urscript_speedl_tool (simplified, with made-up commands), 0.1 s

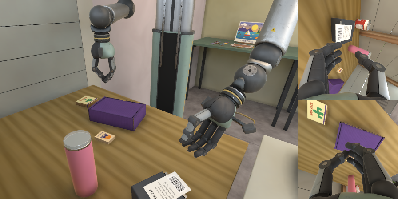R -180 277 752, 0 100 -1, 100 0 4, 0, tips 0 -8 144, 23 2 146, 0 7 147, -23 2 146. L 109 312 380, -69 61 -40, -50 -80 -34, 34, tips 0 27 145, 23 -25 147, 0 -25 147, -23 -25 147. Base. Camera 464, 1 45 89, 100 -2 0

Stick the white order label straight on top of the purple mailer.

right: speedl(in_tool([-0.006, -0.024, -0.051, 0.00, -0.01, 0.74]), a=5)
right: rq_move(254)
right: set_thumb([0.000, 0.000, 0.000])
right: set_index([0.000, 0.000, 0.000])
right: set_middle([0.000, 0.000, 0.000])
right: set_ring([0.000, 0.000, 0.000])
left: speedl(in_tool([0.074, 0.025, 0.020, -0.05, 0.02, 0.10]), a=5)
left: rq_move(186)
left: set_thumb([0.000, 0.000, 0.000])
left: set_index([0.000, 0.000, 0.000])
left: set_middle([0.000, 0.000, 0.000])
left: set_ring([0.000, 0.000, 0.000])
set_base([0.000, 0.000, 0.00])
